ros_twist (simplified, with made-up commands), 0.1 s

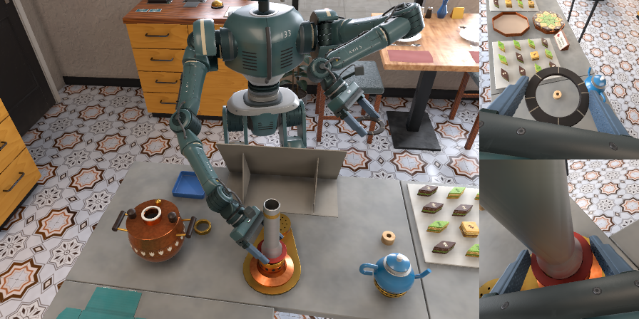R 678 -66 109, 45 66 -60, 83 -56 0, 86. L 491 238 386, 52 61 -60, 76 -65 0, 85. Base. Camera 1352 -163 1024, -76 2 -64, 8 100 -5

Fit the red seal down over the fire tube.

right_twist: {linear: {x: -0.001, y: -0.002, z: -0.043}, angular: {x: 0.00, y: 0.00, z: 0.00}}
right_gripper: {position: 0.076}
left_twist: {linear: {x: 0.000, y: 0.000, z: 0.000}, angular: {x: 0.00, y: 0.00, z: 0.00}}
left_gripper: {position: 0.070}
cmd_vel: {linear: {x: 0.000, y: 0.000}, angular: {z: 0.00}}
